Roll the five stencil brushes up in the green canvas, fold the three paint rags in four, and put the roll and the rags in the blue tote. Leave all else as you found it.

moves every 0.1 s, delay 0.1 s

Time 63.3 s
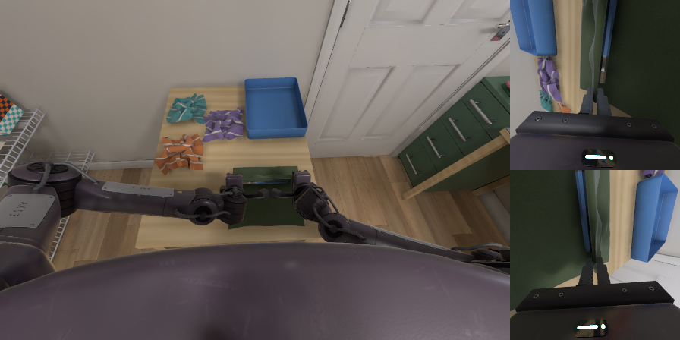C561 R537665332496569572496428569007e612601251 L487665329496569572503572431007e410584289

R500500495504500500500 L499501496503499500500
L499500497
hold
hold
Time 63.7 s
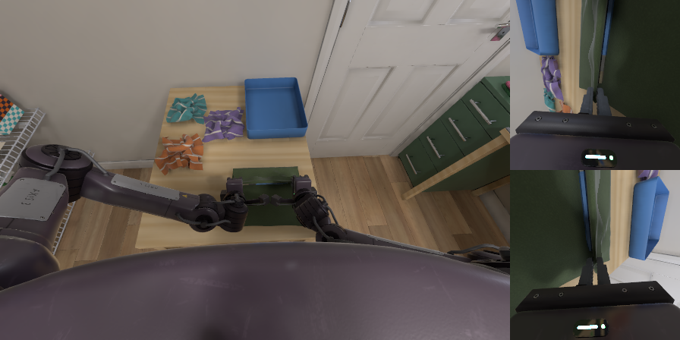C561 R537665331496567574496426567007e612601250 L487665328495567574504574433007e412582292

L499500499
hold
hold
R500499499500500500519 L499499499501500500519
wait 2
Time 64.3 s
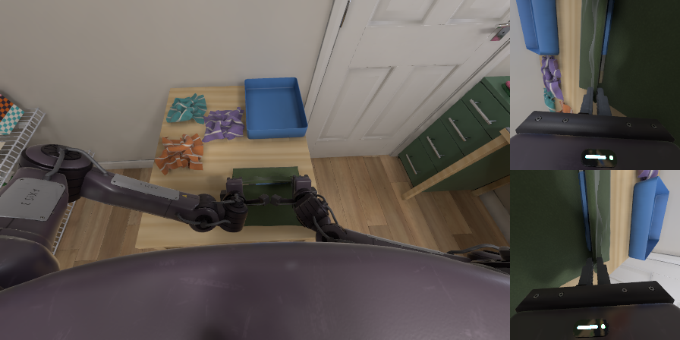C561 R537665331496567574496426567007e612601250 L486665328496567575504575434007e412582293

hold
hold
L500500499
hold
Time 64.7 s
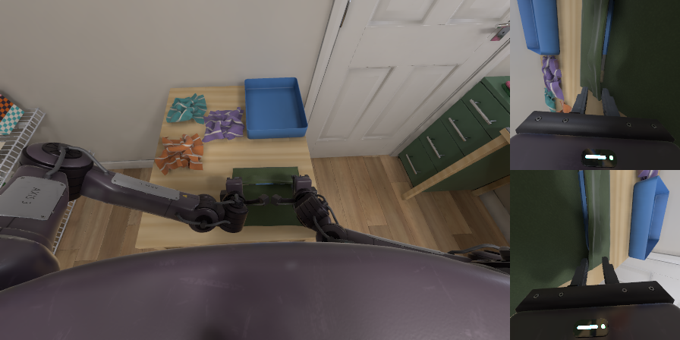C561 R538665331496567574496426567026e612601250 L486665328495567575504575434026e412582292

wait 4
R499500499
hold
hold
R499500499
hold
Le497508493
Le495512490
Le496511491
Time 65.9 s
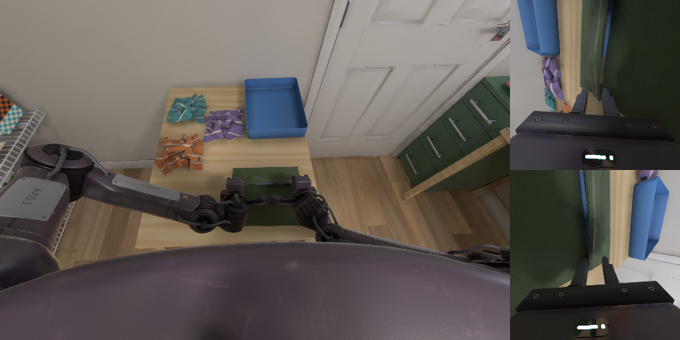C561 R537665331496567574496426567026e612601250 L486665328495567574504574433026e412584291

Le497511491
Re497504495 L500499499500501500500e497513490
Re493509486
R499499499e491511480
